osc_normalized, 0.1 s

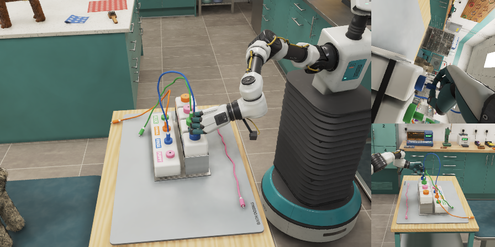R 355 -807 1038, -71 -58 -40, 62 -79 4, 1, tips 18 35 106, 19 58 107, 7 45 63, -10 42 56, -22 42 51. Base. Camera 1335 -1065 1741, -80 19 -57, 25 97 -3

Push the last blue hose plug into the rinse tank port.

[-0.003, -0.009, 0.009, 0.000, 0.000, 0.000, 0.99, 0.000, 0.000, 0.000, 0.000, 0.000, 0.000, 0.000, 0.000, 0.000, 0.000, 0.000, 0.000, 0.000, 0.000, 0.000, 0.000, 0.000, 0.000]
